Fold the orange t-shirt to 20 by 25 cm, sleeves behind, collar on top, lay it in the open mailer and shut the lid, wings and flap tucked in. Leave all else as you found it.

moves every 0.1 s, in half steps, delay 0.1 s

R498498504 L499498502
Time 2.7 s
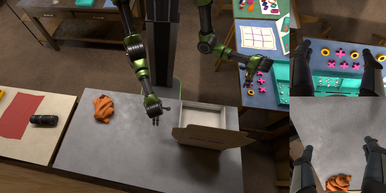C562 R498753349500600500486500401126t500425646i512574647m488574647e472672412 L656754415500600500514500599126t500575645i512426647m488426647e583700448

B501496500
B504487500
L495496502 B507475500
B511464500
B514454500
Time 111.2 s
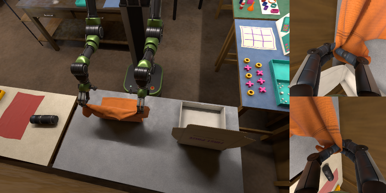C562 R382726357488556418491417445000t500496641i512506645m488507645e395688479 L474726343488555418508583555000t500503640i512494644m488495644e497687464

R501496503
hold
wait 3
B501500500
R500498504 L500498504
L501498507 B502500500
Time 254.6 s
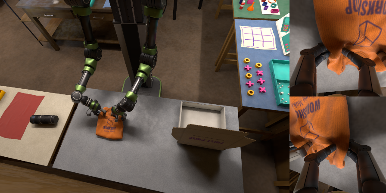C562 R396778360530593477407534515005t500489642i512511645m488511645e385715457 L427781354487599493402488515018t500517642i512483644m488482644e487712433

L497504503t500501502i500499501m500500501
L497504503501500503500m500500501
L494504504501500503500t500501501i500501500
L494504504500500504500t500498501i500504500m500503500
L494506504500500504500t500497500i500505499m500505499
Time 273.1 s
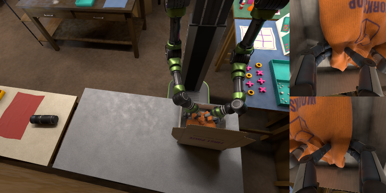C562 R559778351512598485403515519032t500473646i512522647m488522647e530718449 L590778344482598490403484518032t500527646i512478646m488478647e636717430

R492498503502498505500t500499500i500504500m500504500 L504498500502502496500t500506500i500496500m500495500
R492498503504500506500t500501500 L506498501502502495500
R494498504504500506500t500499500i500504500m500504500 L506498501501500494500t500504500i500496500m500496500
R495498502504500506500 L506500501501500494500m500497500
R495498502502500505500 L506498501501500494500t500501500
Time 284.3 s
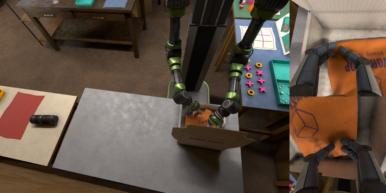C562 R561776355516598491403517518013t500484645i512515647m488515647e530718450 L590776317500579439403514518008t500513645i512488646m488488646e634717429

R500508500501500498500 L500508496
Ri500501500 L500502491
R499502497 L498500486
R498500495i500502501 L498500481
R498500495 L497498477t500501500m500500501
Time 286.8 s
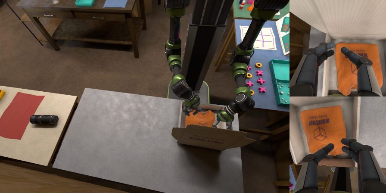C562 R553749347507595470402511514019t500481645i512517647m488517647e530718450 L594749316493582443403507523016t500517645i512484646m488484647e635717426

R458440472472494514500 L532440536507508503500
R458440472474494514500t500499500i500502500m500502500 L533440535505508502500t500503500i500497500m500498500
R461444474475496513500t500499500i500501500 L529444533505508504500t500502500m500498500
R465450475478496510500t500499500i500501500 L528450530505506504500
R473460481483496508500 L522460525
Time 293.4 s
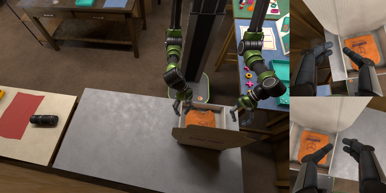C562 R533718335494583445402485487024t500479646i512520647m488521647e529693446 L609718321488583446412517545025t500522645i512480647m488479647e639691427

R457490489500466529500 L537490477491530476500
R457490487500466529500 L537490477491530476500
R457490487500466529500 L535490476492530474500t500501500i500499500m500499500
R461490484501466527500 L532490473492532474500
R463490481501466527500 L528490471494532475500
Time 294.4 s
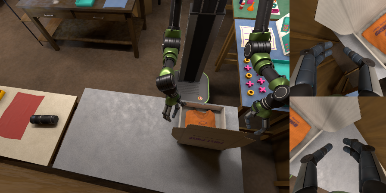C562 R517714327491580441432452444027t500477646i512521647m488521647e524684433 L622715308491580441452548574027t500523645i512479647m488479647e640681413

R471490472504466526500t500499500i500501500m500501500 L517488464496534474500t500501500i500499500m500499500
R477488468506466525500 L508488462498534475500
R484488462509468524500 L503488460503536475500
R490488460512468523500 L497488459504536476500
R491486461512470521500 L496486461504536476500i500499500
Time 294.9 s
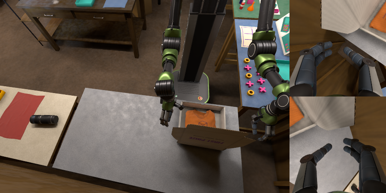C562 R511713320491581442457444429029t500476646i512522647m488522647e523676424 L624713300490581442482556581029t500523645i512478647m488478647e639672404

R492486464512472521500 L494486464504534477500
R494486469511474518500 L494486469503530479500
R496488476509480515500 L496488476503524484500
R497490483506484511500 L499490484503518488500
L499494493501510492500
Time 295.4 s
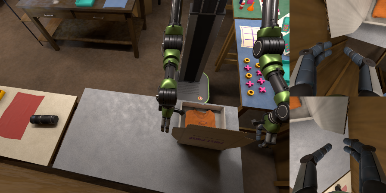C562 R509711312491584447480446418029t500476646i512522647m488522647e523663414 L623711292490584447509554584029t500524645i512477647m488478647e636657394

hold
hold
hold
L500496504
hold
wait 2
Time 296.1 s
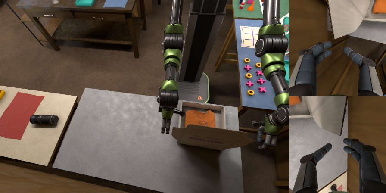C562 R509710311491585448485447417029t500476646i512522647m488522647e524660412 L623710290491585448515553583029t500524645i512477647m488478647e635653392

R500498504 L500496509
hold
R499498506
hold
hold
hold
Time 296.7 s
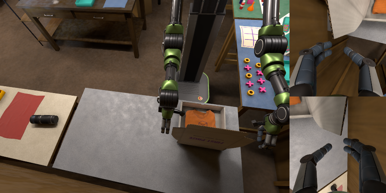C562 R509710311491585448485447417029t500476646i512522647m488522647e523660412 L623710291491585448515553583029t500524645i512477647m488478647e635654392

R505498504 L498498505
R509498504 L492498507i500501500
R518500504 L484500510
R524500504t500501500i500499500m500499500 L478500514m500501500
R531500503 L471500515t500499500i500501500
R534500502 L467500514
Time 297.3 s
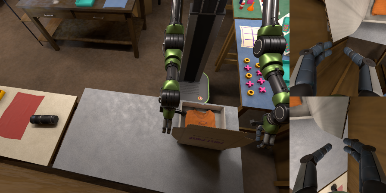C562 R511710311491585448485447417029t500476646i512522647m488522647e525661412 L621711292491585448515553583029t500524645i512478647m488478647e634655393

R538500499t500501500 L464498512t500496499i500503499m500504499
R538498498i500498500m500499500 L465498510t500498500i500501500m500501500
R536498499t500501500i500499500 L465498510t500497499i500502499m500503499
R531498499 L469498510t500501500i500500501m500499500
R524498500 L476498509
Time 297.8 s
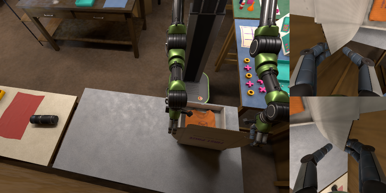C562 R518711310490585448485447417026t500478646i512521647m488521647e528660412 L614711293491585448515553583024t500521645i512480646m488480647e630656394

R518498499 L481496507t500501501
L489496506
hold
R503496503
Rt500504500i500495500m500495500 Lt500496500i500505499m500504500
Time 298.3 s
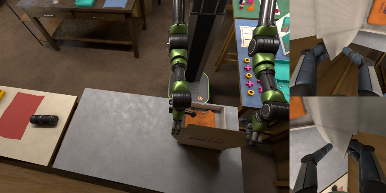C562 R522711310490585448485447417025t500478646i512521647m488521647e530660411 L610711294491585448515553583025t500521646i512479647m488480646e629657394

Rt500510500i500494500m500494500 Lt500495500i500506499m500510500
Rt500505500i500494500m500494500 Lt500495500i500506500m500505500
Rt500506500i500494500m500494500 Lt500495500i500505500m500505500
Rt500503499i500497499m500497499 Lt500495500i500505500m500504500
Rt500510496i500492497m500493497 Lt500496499i500502499m500503499
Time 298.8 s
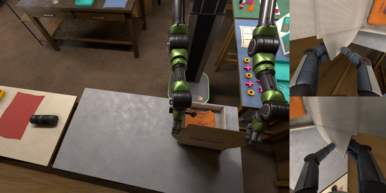C562 R522711310491585448485447417012t500485646i512514647m488514647e530660411 L610711294491585448515553583013t500516646i512486647m488486647e629657394

Rt500516493i500488495m500488495 Lt500490496i500508497m500509497
Rm500490496 Lt500497499i500502499m500502499
Rt500510496i500492497 Lt500494498i500505499m500505499
Rt500508496i500493497m500493497 Lt500491496i500507497m500507497
Rt500507497m500494498 Lt500492496i500506497
Ri500494498 Lt500493497i500505498
Rt500506498 Lt500495498m500505498
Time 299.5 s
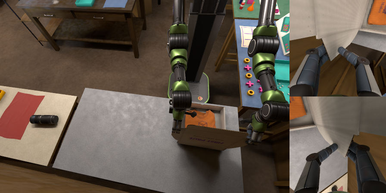C562 R522711310491585448485447416000t500492643i512509645m488510645e530660411 L610711294491585448515553584000t500509644i512491645m488491646e629657394

hold
Rm500495498
R500498504500502500500t500505498i500495498 L500498504500498500500
R500498504499504497500i500496498m500496498 L499498506501496503500i500504499
R501498507499510493500t500504499m500496499 L501496507501490507500t500496499
R502498510498514490500i500497499m500497499 L500496509500486509500
R504498511497520488500 L500498511501480512500m500504499
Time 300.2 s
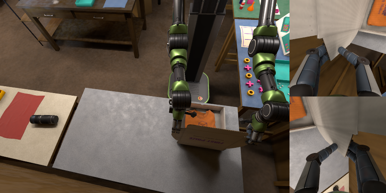C562 R522711310491585448481447417001t500491644i512509646m488510646e530660411 L610711294490585448511553584001t500509644i512491646m488491646e629656394

R503498512498524486500t500503499 L499498513502476514500i500502499
R503498512497526483500t500502499i500498499 L501498513503474517500t500497499
R504498511497528483500 L500498515502472519500t500498499i500501500m500503499
R506498511497528483500t500501500i500499500m500496499 L498498514502472519500i500499500
R506498511498528481500 L498498514502472519500t500499500m500503499
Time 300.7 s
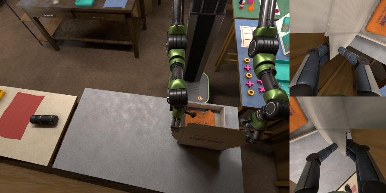C562 R523711312490585448462449423002t500491644i512509645m488512646e528663413 L610711296491585448491551585002t500510644i512492646m488489647e631659396

R506500511496528480500t500502499m500494498 L499500513502472519500t500500501
R506500511496528480500t500502499m500495498 L499500513502472519500t500499500m500506498
R506500511496528480500t500501500 L497500512503472517500t500499500m500505498
R508500512497528483500m500495498 L496500514503472517500t500500499
R507500510497528483500 L496500514503472517500m500505498
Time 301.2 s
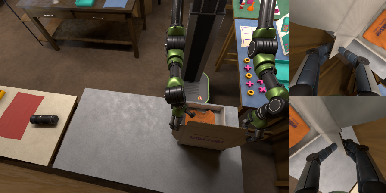C562 R524711313491585448441453434004t500490645i512508646m488514647e527667416 L610711298491585448468547582004t500510645i512491646m488487648e633664398

R507500510499526484500 L494500513501474516500
R507500508498522486500 L495500511502478514500t500498500i500502500m500509497
R506500507499516488500 L496498509501484512500t500496499i500503499m500512496
R506500505497510492500i500501500 L498498505501490507500t500496499i500503499m500512495
L498498505500494504500m500511496
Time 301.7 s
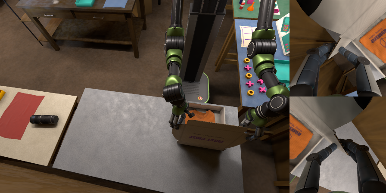C562 R525711315491585448427459445005t500490645i512508646m488517648e527671419 L610711300491585448451542577004t500510645i512493645m488485648e634667401

R503500503 Lt500497499m500510496
Lt500498499i500499500
Ri500499500m500490497
hold
Rm500493498 Lt500499499m500507497
R501498503499502497500t500501500i500501500m500497499 L498498504498498504500t500499500m500502499
R503498503496506494500t500499500m500501500 L498498504499496508500t500501500m500499500
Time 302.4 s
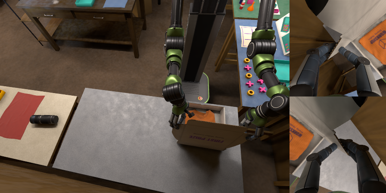C562 R525711315491585448426459447005t500490645i512508646m488517648e526671420 L610711300491585448449541576005t500511644i512493645m488485648e634668401

R502498505492508488500t500497500i500503500m500502500 L499496506496492514500t500502500i500498500m500498500
R501496507490512484500t500497500i500503500m500501500 L501496507496490518500t500503500
R499496508489514482500i500503500 L503496508495486522500i500498500
R499494508488518479500m500499499 L505496509496482524500
R500496511491520476500 L502494510499480526500
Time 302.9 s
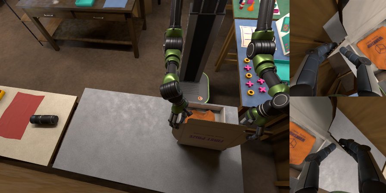C562 R525710315495582444419464454012t500487645i512512646m488521648e525675423 L609710300485582445440536571011t500514645i512491645m488481648e636671404

R502494510494522475500 L501494512504478526500m500502499
R502494510498524475500 L500494511506476525500m500503499
R503494508499526473500 L500494511507474523500
R502496510499526473500m500496499 L500496511507474523500t500498500m500505499
R504496511498526475500 L500494511507474523500m500506498
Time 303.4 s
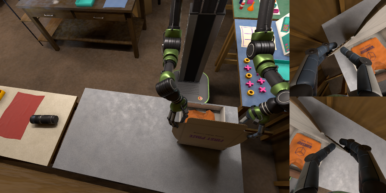C562 R526710317500581442407478470015t500486646i512512646m488523648e524679427 L609710302480581445424522561013t500515645i512491645m488479649e639676407

R506494511500526476500t500502499m500494498 L497494512507474523500
R508494510501528478500 L495496511508472521500t500497499m500507498
R509496509501530478500t500503499m500492498 L492496512508470521500t500496499m500508498
R512496508500530480500t500503499m500491498 L492496512507470519500t500496498m500509497
R512496508499528482500m500491497 L492496512508472517500t500495498m500511497
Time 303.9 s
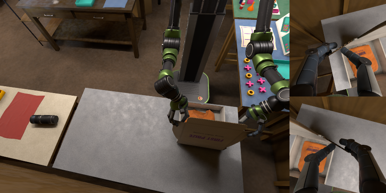C562 R527709318501581442401493488016t500486645i512512646m488525648e524682432 L609709304479581446411507546014t500515646i512491645m488477649e641679411

R512496508501526483500t500506498i500498500m500489497 L491496511506474516500m500512496
R510496507499520487500i500497499 L491496509505480513500m500514496
R506498505500516489500t500506498i500497499m500487496 L494496508502484510500m500515496
R505498504t500504498m500489497 Lm500515496
Rt500503499 L496498505m500516495
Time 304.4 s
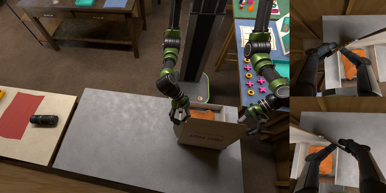C562 R528709319500582442400502503013t500488645i512510645m488526648e525685435 L608709305480582446405498532013t500514645i512491645m488477649e641682414

Rt500502499i500501500 L497498503501498503500m500517495
Lm500518495
Ri500500501
Lt500496498m500518494
Rt500503499i500499500m500487497 Lt500495498m500518494
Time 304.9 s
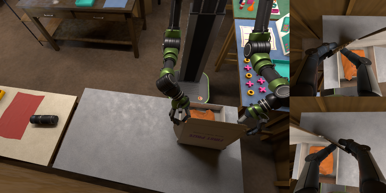C562 R528709319500582442400503504013t500488645i512510645m488526648e525686435 L608709305480582446405497531012t500514645i512491645m488479648e641683415

Rm500489497 Lm500518494
Rt500502499 Lm500518494
Ri500501500
R503498503498504499500m500490497 L496498505500496500500
R505498504499508497500 L495498506500492500500m500518493
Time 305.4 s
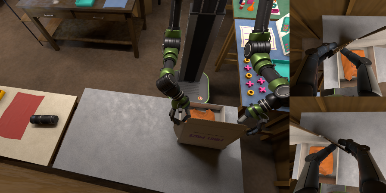C562 R528709319500582442400503505012t500488644i512510645m488526648e525686435 L608709305479582446405496531012t500514645i512491645m488481648e641683415

R506498505499516497500i500499500m500488497 L494498508499484502500t500494498
R508498506499522497500t500504499i500498499m500487497 L492498507499478502500
R510498507499528497500m500486496 L491498509501472503500m500518494
R512498508499532497500 L491498509500468504500
R513498506499534497500m500488497 L491498511500466504500
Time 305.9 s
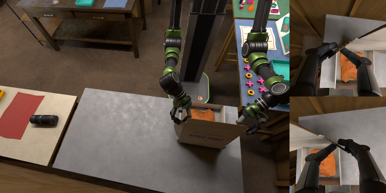C562 R529709320494581442402505518011t500489645i512509645m488525647e526687438 L607709306486582444402496518011t500514645i512491645m488482648e639685417

R513498506499536497500m500489497 L490498508498464504500
R513500506499536497500t500503499i500501501 L490498508499464502500t500494498
R511498505497536497500t500502499m500490498 L490496508499464502500
R511498505497536497500 L490496508500464504500t500493498m500516494
R511498505499536497500 L490498508500464504500
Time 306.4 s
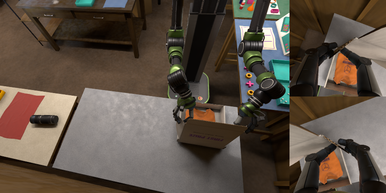C562 R531709320481581445409507541012t500488645i512509645m488525647e530690441 L606709307498582442400494494010t500514645i512491645m488483648e637688423

R512498503499534497500t500502499i500501500m500491498 L490498507498466504500
R512498503499530497500 L490498507499468502500m500515494
R510498502499524497500 L493498506499474502500
R507498503498518499500m500491498 L494498504499480502500
R504498502498512499500t500503499i500499500m500489498
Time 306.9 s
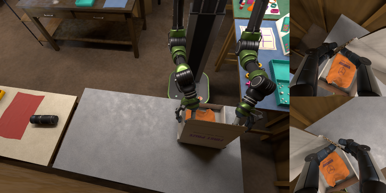C562 R532709321472582450419508559013t500488645i512510645m488525647e534691442 L605709308509582443404492473010t500514645i512491645m488483647e634690426

Rt500504498i500499499m500489497 Lt500492497m500514495
hold
Rm500491498 Lm500513495
Rt500505498m500490497
Rt500507498i500498500m500489497
Rm500488497 L500498504500500500500
R503498503500498500500 L500498504500502500500m500512496
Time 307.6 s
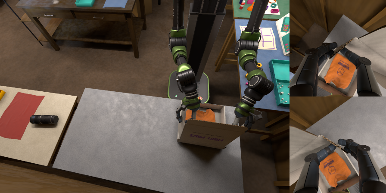C562 R532709321470582451422509562011t500488645i512508645m488524647e535691442 L604709308511582443405491470010t500514645i512491645m488483647e633690426

R505500504500494500500m500489497 L498498505500506500500
R506500505500490500500t500504498i500501500m500490497 L496498505500510500500t500492497
R506500505500486500500t500502499i500502501m500492498 L495498506500516500500
R508500506500482500500t500499500i500503501m500493498 L494498508500518500500t500494497m500511496
R511500505500478500500t500498501i500503501 L494498508500520500500
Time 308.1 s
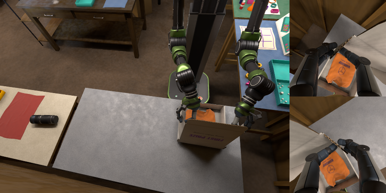C562 R533709321473582449418508556009t500490644i512509645m488523647e534691442 L604709308507582443403492476007t500511644i512491645m488484647e633690426

R511500505500478500500t500499501m500494499 L492498507498522499500t500497498
R511500505500478500500t500495501i500504501m500489499 L492498507498522499500t500499499
R508500506500478500500t500496501i500504501m500487499 L492498507500524500500t500500501m500509497
R508500506500476500500m500486498 L494498508500524500500t500502501
R506500505500476500500m500486497 L494498508500524500500t500504502
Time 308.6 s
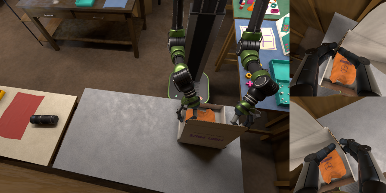C562 R535709322481582445410507543014t500486645i512513646m488521648e533691442 L603709310499581442401492491004t500508643i512491645m488485647e635690426

R505502504500478500500m500487497 L493500510500522500500t500504502m500507498
R504500506500480500500m500488497 L494500508500520500500m500506498
R504500506500484500500m500489497 L494500508501516498500t500502501
R505500504500486500500m500490497 L495500506501514498500t500501500m500505498
R503500503 Lm500504499
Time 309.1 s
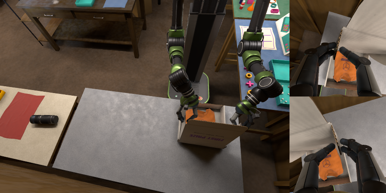C562 R536709322488582443405507530012t500485645i512514646m488513647e531691442 L602709310491581442400493505009t500513645i512489645m488485647e636689424

R501500503500494500500m500492497 Li500503499m500503499
Rm500493497
Rm500494497 Li500504499m500502499
hold
Rm500495497 Lm500501499
Rt500504500i500496500m500497499 Li500505498
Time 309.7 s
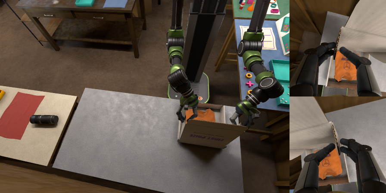C562 R536709322490582443404507527011t500485645i512514646m488512646e531691442 L602709311490581443401494508010t500513645i512488646m488485647e636689424

Rt500505500m500499500 L494500504499498502500i500506498m500501500
Rt500505500i500495500m500501500 L490500502501498503500m500501500
Rt500505500i500495500 L488502501501498503500i500506498
Rt500505500i500500499 L487502501i500507498m500501500
Rt500501499i500497499m500497499
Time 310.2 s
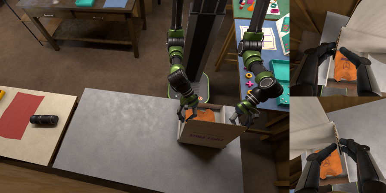C562 R536709323490582443404507527006t500491646i512512647m488515647e531691442 L601709311490581443401493507011t500513645i512488646m488483647e636689424

Rt500503498i500494498m500494499 Li500508497m500501500
Rt500505497i500491497m500491497 Lm500501500
Rt500505497 Li500509497m500500501
Rt500504498i500491497m500492497 Lm500499500
Li500510496
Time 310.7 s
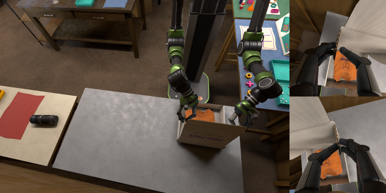C562 R536709322490582443404507527000t500496643i512511647m488513646e531691442 L600709310490581443401492507011t500513645i512488646m488483648e636689424

hold
Li500511496
R505498502 L494502504
R510498502 L489502506i500511496
R511500505497500501500 L487504509497500501500i500511496
R511500509496500500500 L489506515
R510502518493500501500i500491496m500494498 L495510522495502502500i500512495
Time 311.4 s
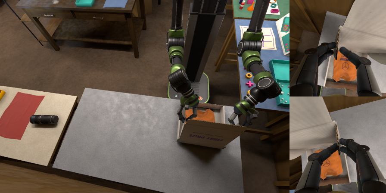C562 R537709323489581443404507527000t500495643i512511647m488512646e531691442 L599710311490581442401492507011t500513645i512489645m488482647e636689424

R509506524490500502500 L498516528492502503500
R508508530486500502500 L500522533489502504500
R510508535484498501500m500495498 L502526538487502505500i500511496
R509512539481498502500 L502528540484502506500i500511496
R510512540481498502500 L502532540484504506500
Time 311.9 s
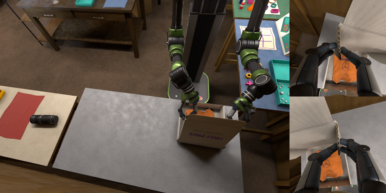C562 R538711327488576436404508526000t500495643i512512647m488512646e532695449 L600712316487576437401490508009t500513645i512491644m488482647e637694431

R510514540481500502500 L502532538485504504500i500509497
R510516540483500503500 L502534538485504504500
R509518539483500503500i500490496 L503536537485504504500i500507498
R509518539481500502500 L503536537484502506500i500506498
R509520539481500502500 L502536534482502505500
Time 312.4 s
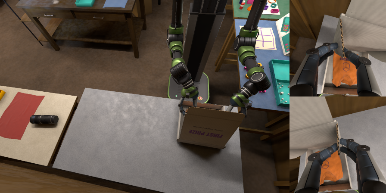C562 R539714335487567427404509525000t500495643i512512647m488512646e533700462 L601718323483568429401488511008t500513645i512494643m488482647e639699443

R509520537481498502500 L503536532483502503500i500504499
R510522535483498503500 L502536529483504503500
R508522535483498503500 L503534528485504504500i500503499
R508520530485500504500 L502532525488504503500i500503499
R506518525488500503500 L502528521489502504500i500502500
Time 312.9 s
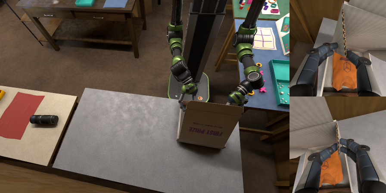C562 R541717341486557419403510524000t500495643i512512647m488512646e534703475 L602725329480559422402486515009t500513645i512493644m488482647e641702454

R505514518 L501520513i500502500
R505508513496500500500 L500514509496500500500i500501500
R503506508
hold
Li500502499
